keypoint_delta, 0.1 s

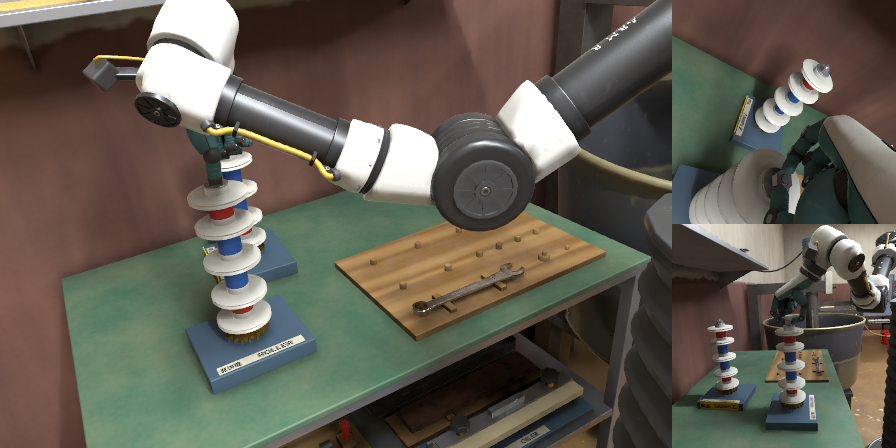R -181 268 674, 0 100 0, -20 0 98, 6, tips 19 32 107, 18 62 109, 7 45 63, -10 43 56, -22 42 51. Base. Camera 544, -5 46 89, 99 10 0

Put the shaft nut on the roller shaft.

R499501501516500500485500500t500495500i499506499m500500502r500499502l501499502 B500500500
